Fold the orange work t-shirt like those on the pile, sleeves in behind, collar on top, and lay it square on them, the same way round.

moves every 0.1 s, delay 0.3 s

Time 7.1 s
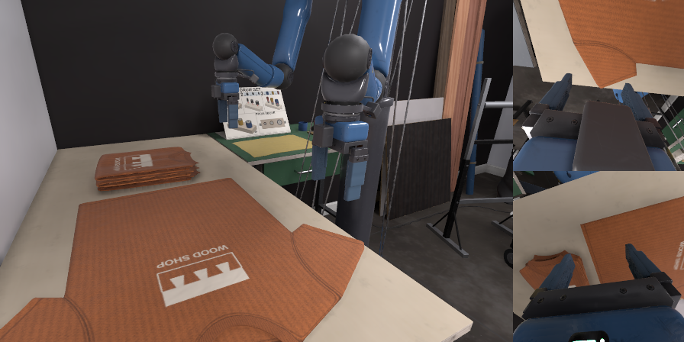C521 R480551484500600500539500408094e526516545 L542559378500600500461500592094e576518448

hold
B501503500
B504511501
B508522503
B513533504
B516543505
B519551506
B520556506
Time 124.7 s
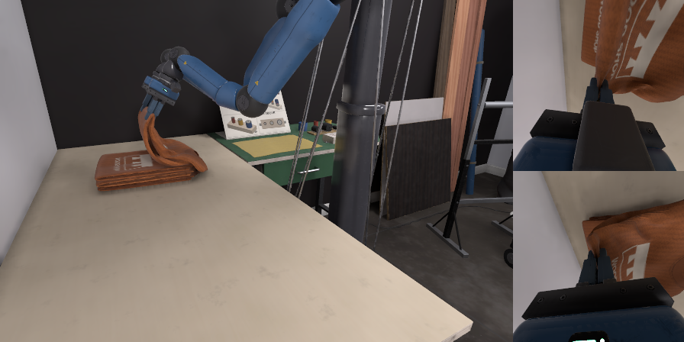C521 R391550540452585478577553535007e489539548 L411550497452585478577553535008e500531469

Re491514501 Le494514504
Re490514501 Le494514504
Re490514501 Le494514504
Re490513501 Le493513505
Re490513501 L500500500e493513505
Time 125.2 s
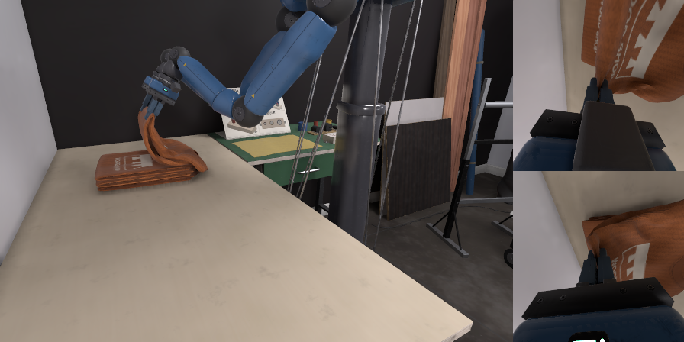C521 R391550540452585478577553535007e484547549 L411550497452585478577553535008e497539471

Re490512501 Le494511504
R500500500e492509501 Le495509503
Re494507501 Le496507503
Re495506500 L501500500e497506502
Re496505500 Le498505502
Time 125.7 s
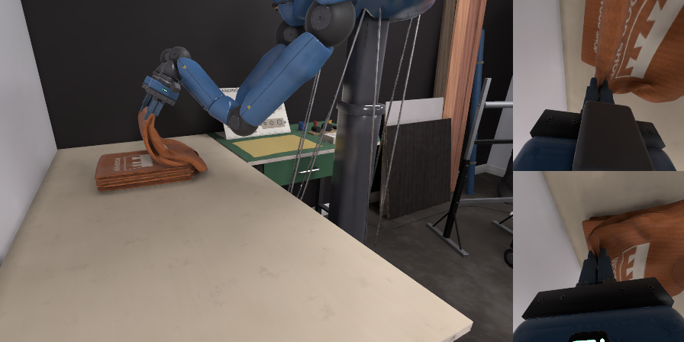C521 R391550540452585478577553535007e479553549 L410550497452585478577553535008e493546474

hold
Re498503500 Le499503501
hold
hold
hold
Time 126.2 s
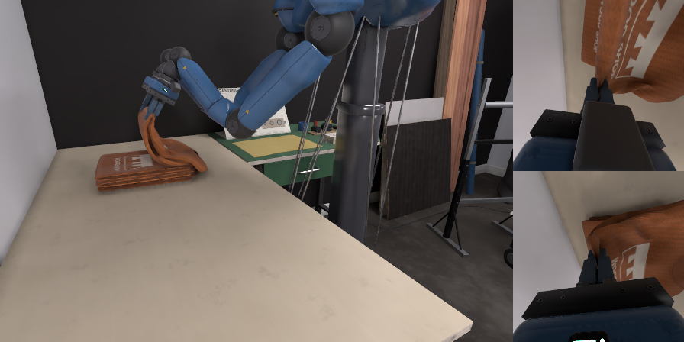C521 R391550540452585478577553535007e477556549 L411550497452585478577553535008e492548475

hold
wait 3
R498502499 L497502498
R496503497501500499500 L494503497501499499500
R494503497 L493504497
R492504497501500498500 L492504496501500499500
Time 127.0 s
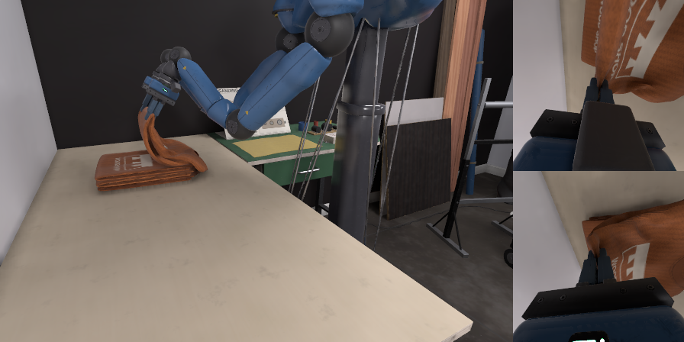C521 R391550540452585477577553535007e476556549 L410550497452585478577553535008e492548475

R492505496501500498500 L492505496501500499500
R492505496501500499500 L491505496501500498500
R491505496501500499500 L491506496501500498500
R491506496501500498500 L491506496501500498500
R490506495501500498500 L490506495501500498500
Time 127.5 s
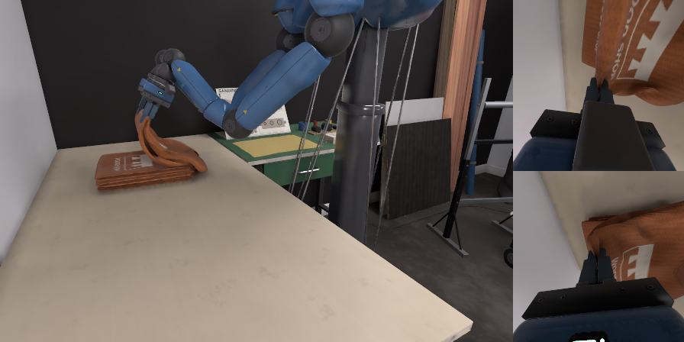C521 R387553538454586479579550536007e474554548 L406553495454586479578551536008e489547473

R490507495501500498500 L489506495502500498500
R490507495502500498500 L489507495502500498500
R489507495502500498500 L490508495501500498500
R489508495501500497500 L490508495501500498500
R490508496501500497500 L489508495501500498500
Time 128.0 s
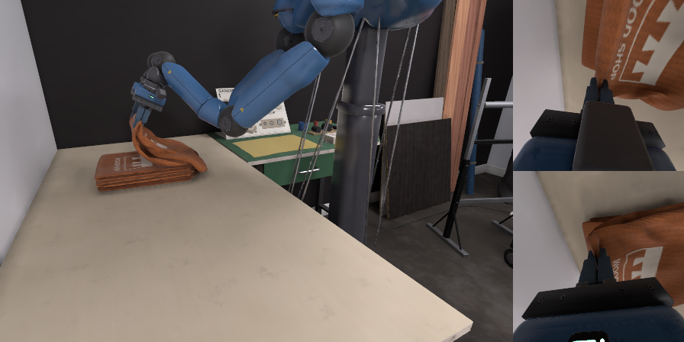C521 R381557536457588481581547536007e471551546 L400556493458589481581546537008e485544471

R490508496501500498500 L489508495502500497500
R489509495501500498500 L489509495502500497500
R489509495502500497500 L489510495501500497500
R490509495502500497500 L490509495501500497500
R490509495501500498500 L490509495502500498500
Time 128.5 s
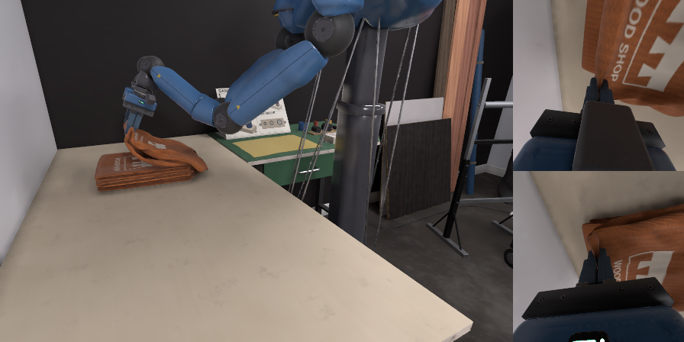C521 R375561533462591483583542537007e467547544 L394561490462591483583542538008e482541469

R490510495501500498500 L490510495502500498500
R491509496501500497500 L491510496501500497500
R491509496502500497500 L491509496501500497500
R491509496502500497500 L491509496502500497500
R492509496501500497500 L492509496502500497500
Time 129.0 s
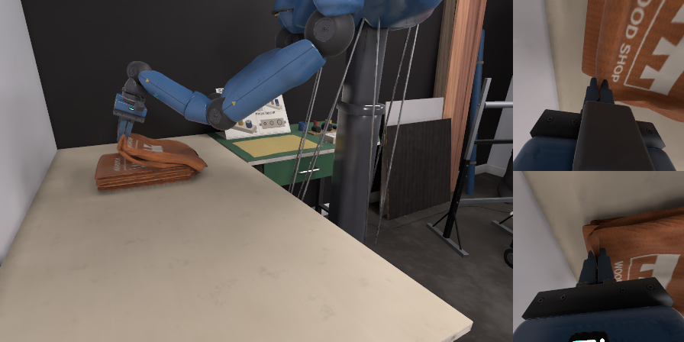C521 R369567530467593485585537538007e462541542 L388567487467593485585537538008e477537467

R492508496501500497500 L492508496501500497500
R493508496501500497500 L492508496501500497500
R493508497502500498500 L493508497502500497500
R494508498502500498500 L494507497
R495507497501500497500 L494506497501500498500
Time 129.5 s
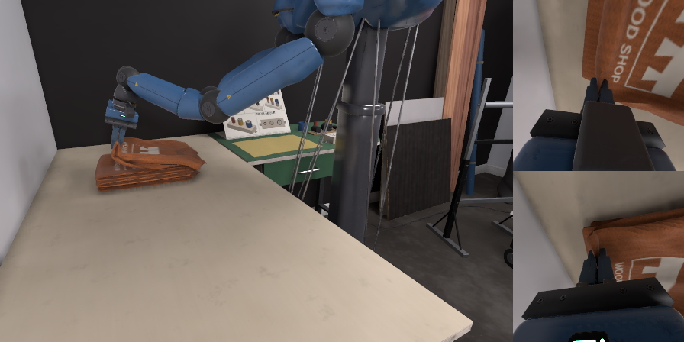C521 R364572528472595487587530539007e457534540 L383572485472595487587531539008e473531465

R495505497 L495506497501500497500
R495505498501500498500 L496506498501500498500
R497505498501500498500 L497505498501500498500
hold
R500500500
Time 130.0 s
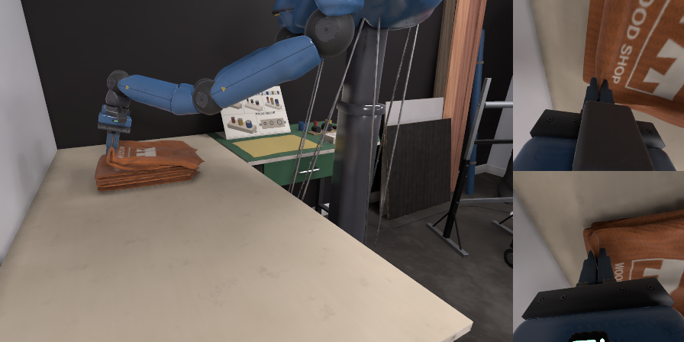C521 R361577527476597489588526539007e453527539 L380577483477597490588526540008e469525464

L501500500
hold
hold
hold
hold
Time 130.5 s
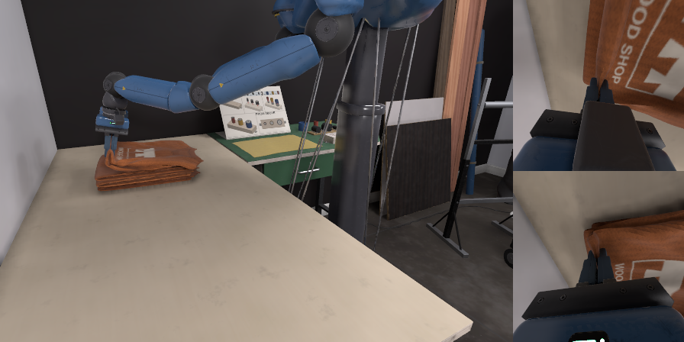C521 R360578526477597490589525539007e453526539 L379578483478597490589524540008e468523464

R501500500
hold
hold
hold
R500500500
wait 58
R499499499501500499500 L499500500
R498500499 L497501499500501500500
R497500498500500499500 L496501498
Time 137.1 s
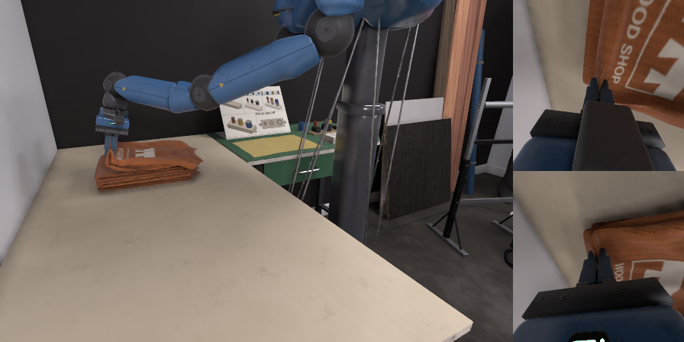C521 R360578526477597490589525539007e453526539 L379578483478597490589524540008e468523464

R497501498 L497501498501500499500
R496502499 L496501499
R496503499 L497503499
R497503499501501499500 L497503498
R498503498 L497503498
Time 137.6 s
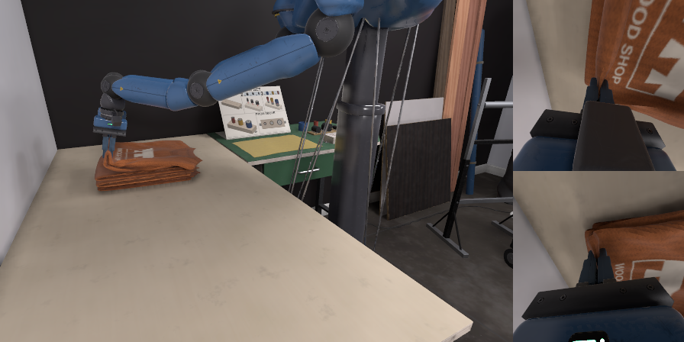C521 R358579525479597490589523539007e450521538 L377579482479597491589523539008e466519464

R498503498 L497503499
R499504499 L498504499500501499500
R500503500 L499504499
R500502500 L500502499
hold
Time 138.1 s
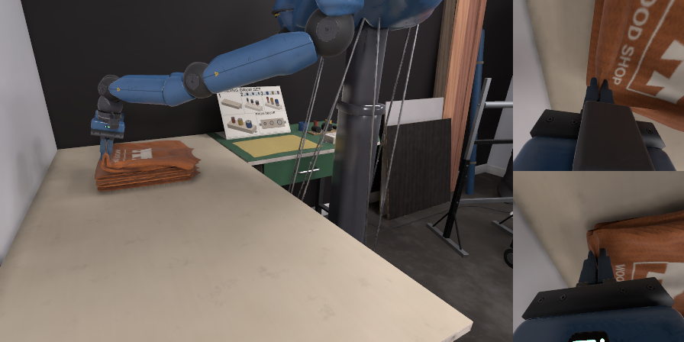C521 R357581525480598491589522539007e448514537 L375581482479597491589523539008e463512464

hold
hold
R500500500
hold
hold
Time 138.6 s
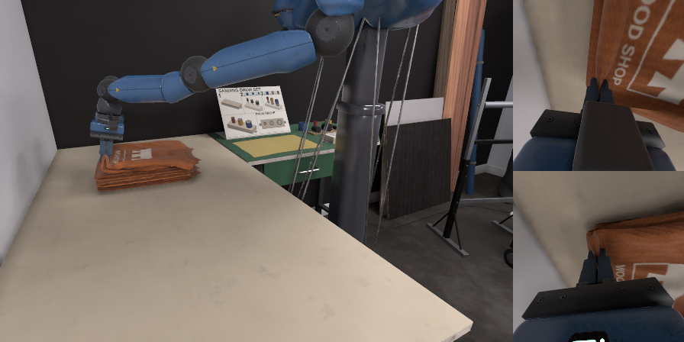C521 R357582525479597491589522539007e448513537 L375582481479597491590523538008e463511464

hold
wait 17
R499500499499500500511 L499499499500499501511
R497500498499500501523 L497499499500499502523
R496498498499500503500 L496499498499500502500
R495498498499500503535 L495498497499500502535
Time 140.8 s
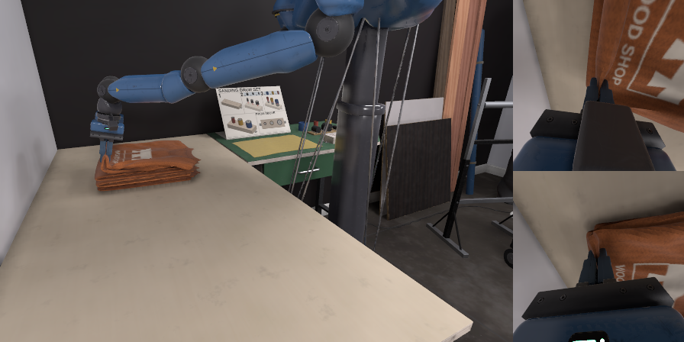C521 R356582525479597491589522539007e447510537 L375582481479597491589523538008e463512464

R495498498499500503500 L494497497499500503500
R494496497499500503528 L494497497499500504516
R495498497498500503500 L495497498498500504500
R494495497498500504508 L494496498498500503508
R495495498499500504500 L494495498499500503500
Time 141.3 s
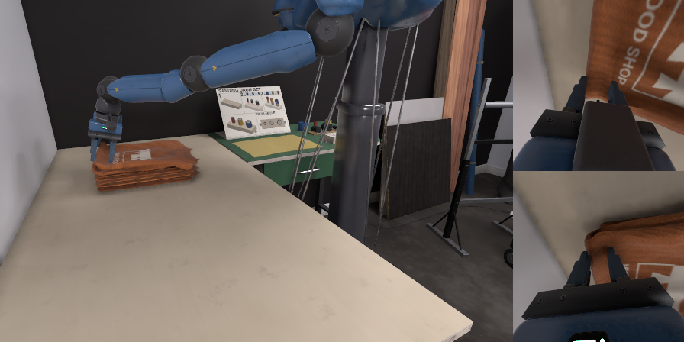C521 R354581523475596489588528538047e447512537 L372581480474596489588528539050e463513463

R495495498499500503500 L495494498499500503500
R496494498499500502500 L496495498499500503500
R497494499499500502500 L497495498499500502500
R499497499 L499497499
R500499500500500500503 L500498500500500500503
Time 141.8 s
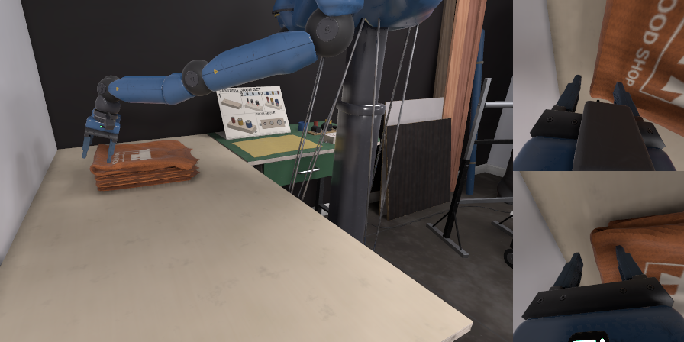C521 R351579522469594486586534537062e448515537 L369578479468594487586534538062e464514463

hold
hold
L500499500
hold
hold
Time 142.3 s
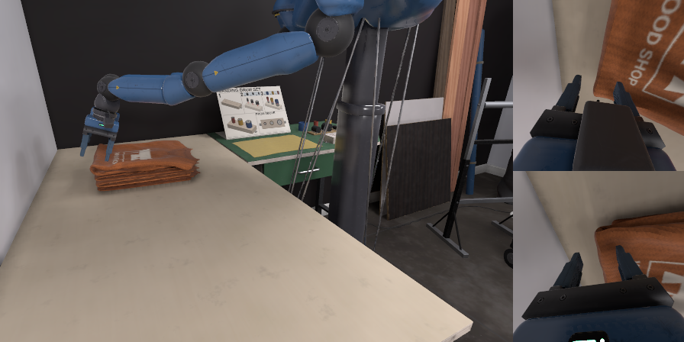C521 R350578522468594486586535537062e448515537 L369578479467594486586535537065e464514463

hold
hold
R500497499500500501500 L501498499499500501500
R501494499 L501496498
R502493500500500501500 L502494499
R501491502499500502508 L503491499500500501508
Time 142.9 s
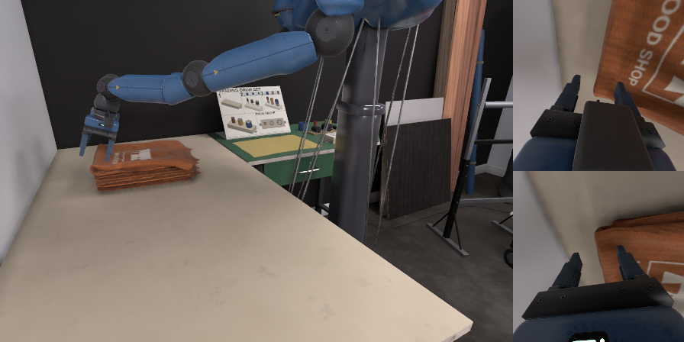C521 R350577522467593486586536537065e449516537 L369577478467593486585536537065e464515463

R502490503 L504490500499500502500
R504489504499500501515 L505490500499500502515
R505488505499500502500 L507487500
R505486505499500502508 L508486499499500502514
R506484506499500502500 L509485499499500503500
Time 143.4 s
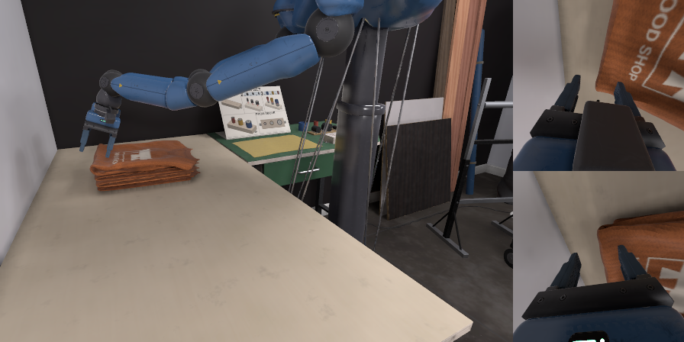C521 R351572523465592485585538537080e451523538 L370572478465592485585539537073e467523463

R507483508499500503506 L511484499498500503507
R510482511499500504500 L514481500498500503500
R512480513498500504500 L517480501498500504500
R514479514498500505500 L521479500498500505500
R516479516498500505500 L523480499498500505500
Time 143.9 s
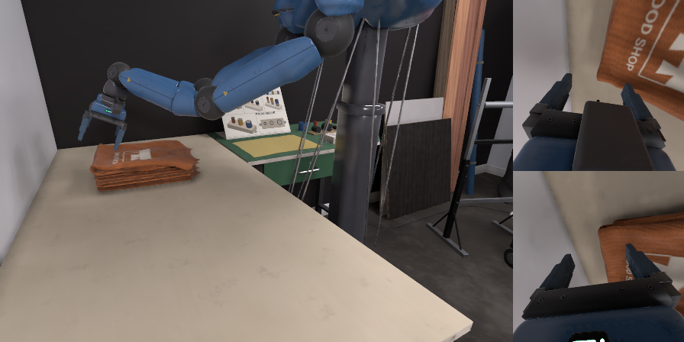C521 R355563527460590483583544536094e456531541 L376564478460590483583544536094e473532463

R517481517498500505500 L523481499498499505500
R516482516498499505500 L523482500497499505500
R516484516498499505500 L524483500497500505500
R516485516497500505500 L524485500498500504500
R516486517498500504500 L523486500498500504500
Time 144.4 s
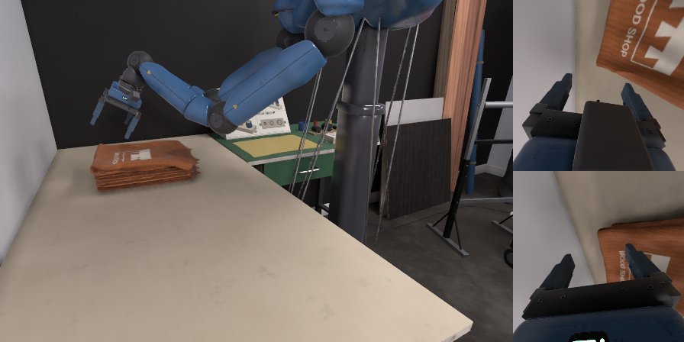C521 R363552536451585479578553534094e462541547 L388553478451585479577553534094e481543464

R516487516498500504500 L522487501498500505500
R516489514498500504500 L521489500498500504500
R514490513498500504500 L520491500498500503500
R512492512499500503500 L517492501498500503500
R510494510499500503500 L514494500498499503500
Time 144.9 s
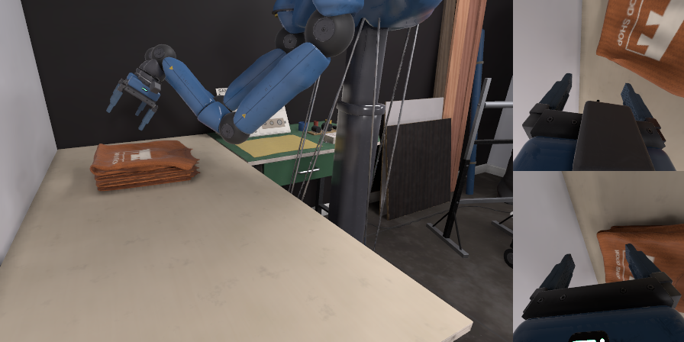C521 R372545545444579476572561532094e468548552 L401545478444579476573561532094e489550466

R506497505 L508496500
hold
hold
hold
hold
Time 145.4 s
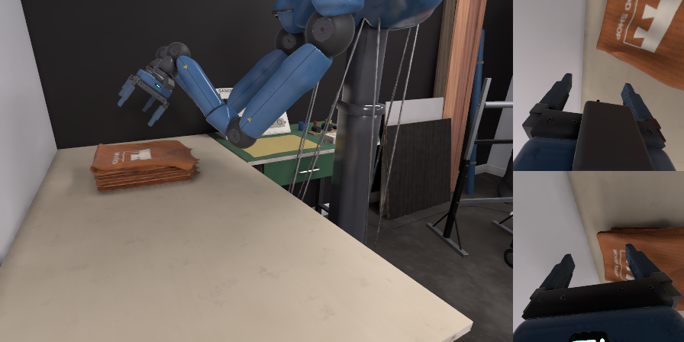C521 R377542549441576474570565531094e471550555 L407542478441576474570565531094e493553467

hold
R500496500 L501497500
R500491500e500492500 L500492500e500493499
R500486500e501485500 L500486500e501486499
R501482500e501481500 L500482500e501481499
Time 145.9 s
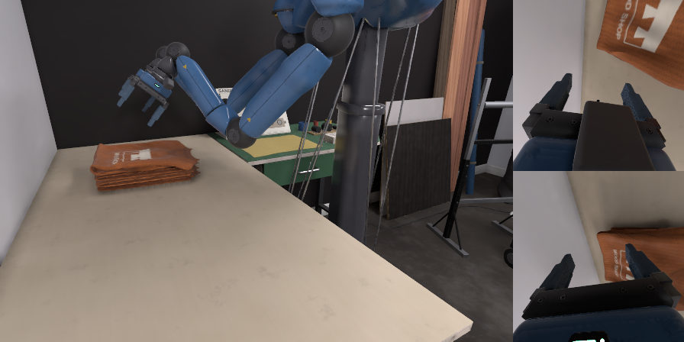C521 R376542549441576474570565531094e470550555 L407542478441576474570565531094e492553467

R501478500e500479500 L501478500e500480500
R501474500e497477501 L501473500e498477501
R500475500e498477500 L500474500e498478501
R500478500e499479500 L500478500e500479500
R500480500e500480500 L500480500e500480499
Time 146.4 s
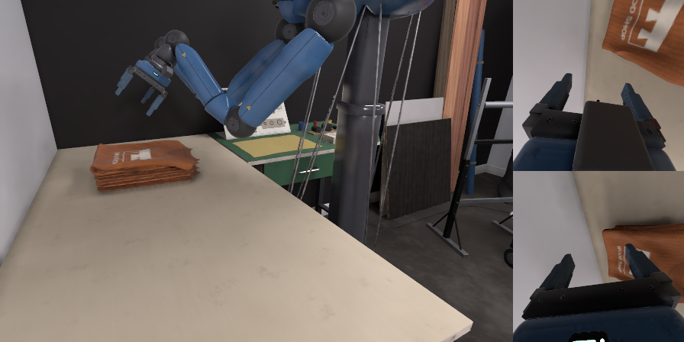C521 R376531549441576474570565531094e470539555 L407531478441576474570565531094e492542467

R501480500e500480500 L500480500e500480499
R501481500e501480500 L501481500e501481499
R500480500e500480500 L501480500e501481499
R500479500e499480500 L500479500e500480500
R500480500e500480500 L500480500e500481499
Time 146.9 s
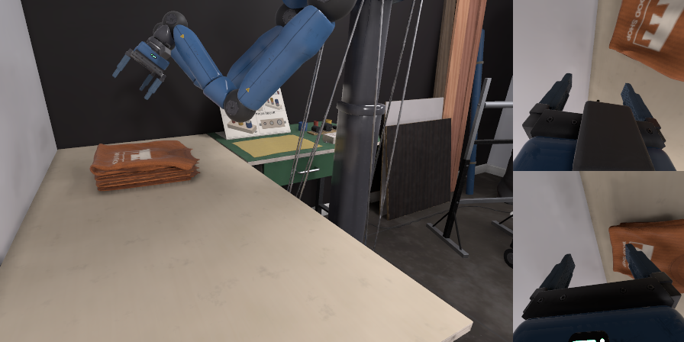C521 R376519549441576474570565531094e470528555 L407519478441576474570564531094e492531467

R500481500e500480500 L500481499e501481499
R501480500e500480500 L500480500e500480499
R501479500e500480500 L500478500e500480500
R501480500e500480500 L501479500e500480500
R500480500e500480500 L501481500e501481499
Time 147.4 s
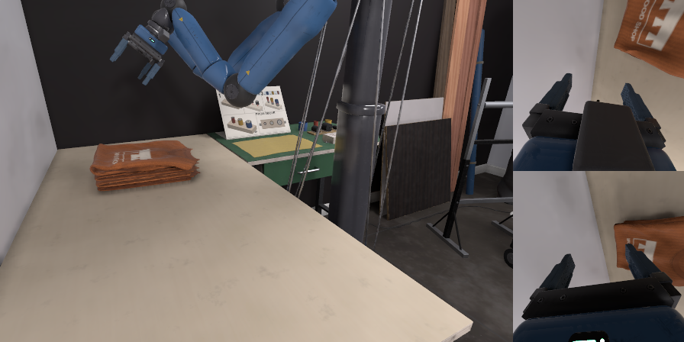C521 R376508549441576474570565531094e470516555 L407508478441576474570565531094e492519467

R500480500e500480500 L500481500e501481499
R500479500e500480500 L500479500e500480500
R500481500e501481500 L500481500e501481499
R500485500e503482499 L500485500e503483498
R501491500e503488499 L501491500e503489498
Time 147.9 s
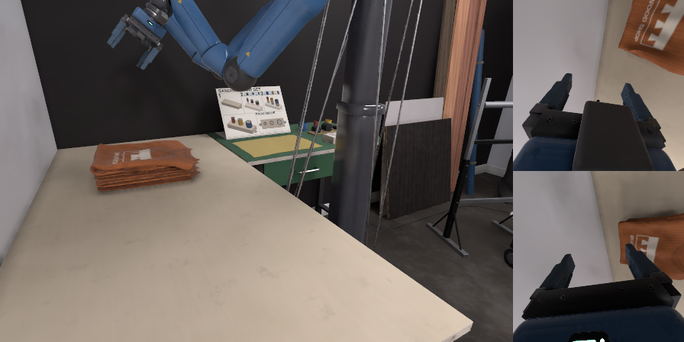C521 R376497549441576474570565531094e470505555 L407497478441576474570565531094e492508467

L501496500
hold
hold
hold
hold
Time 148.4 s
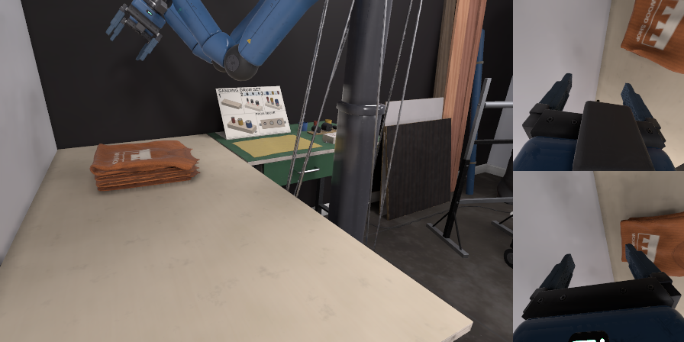C521 R377493549441576474570565531094e471500555 L407493478441576474570565531094e493503467

hold
hold
hold
hold
hold
hold
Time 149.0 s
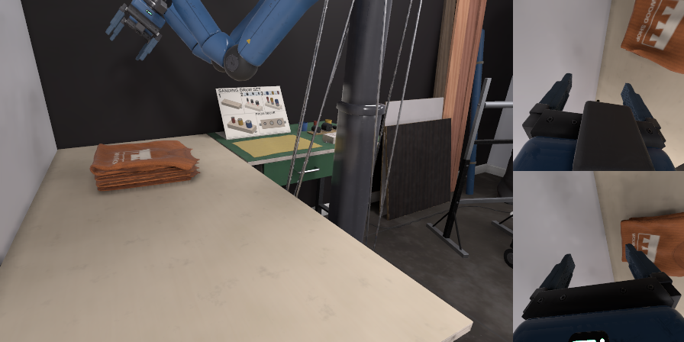C521 R376492549441576474570565531094e471500555 L407492478441576474570565531094e493503467

hold
hold
hold
hold
hold
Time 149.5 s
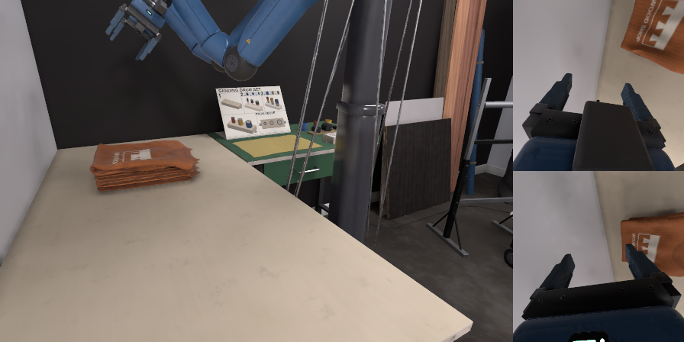C521 R376492549441576474570565531094e471500555 L407492478441576474570565531094e493503467

hold
